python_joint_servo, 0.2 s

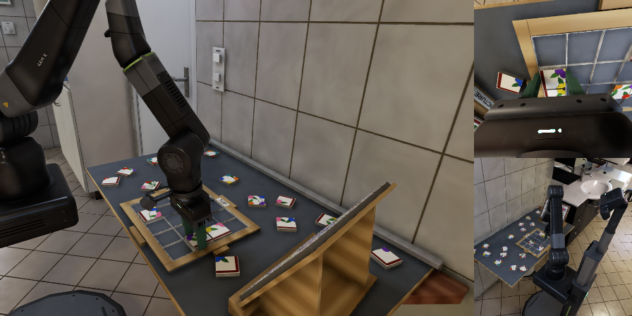R joints 43 51 95 12 29 -54, 379 -357 38, 14 0 -99, -2 100 0, 50. Torso joints 466. Base. Camera 98 -869 500, 56 72 -40, 80 -60 4
arm.servo_j([0.753, 0.895, 1.652, 0.204, 0.502, -0.945])
arm.gripper.move(0.050)
torso.move(0.466)
base.move(0.000, 0.000, 0.000)

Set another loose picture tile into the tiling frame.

arm.servo_j([0.753, 0.899, 1.651, 0.206, 0.502, -0.947])
arm.gripper.move(0.065)
